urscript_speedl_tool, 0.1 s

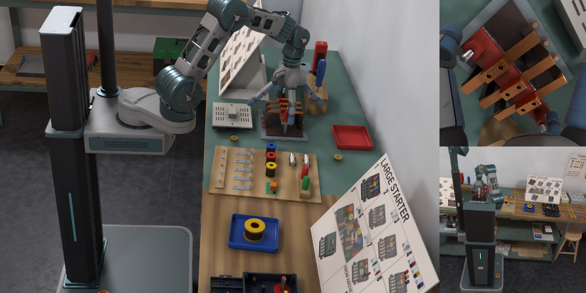R 279 937 1672, -1 100 0, -12 0 99, 160, tips 0 -93 157, 124 0 138, 0 93 158, -124 0 138. Base. Camera 1017, 3 55 83, 100 -6 0

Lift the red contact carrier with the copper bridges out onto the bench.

speedl(in_tool([0.000, 0.000, 0.000, 0.00, 0.00, 0.00]), a=5)
rq_move(0)
set_thumb([0.000, 0.061, 0.000])
set_index([0.000, 0.000, 0.000])
set_middle([0.000, -0.052, 0.000])
set_ring([0.000, 0.000, 0.000])
set_base([0.000, 0.000, 0.00])
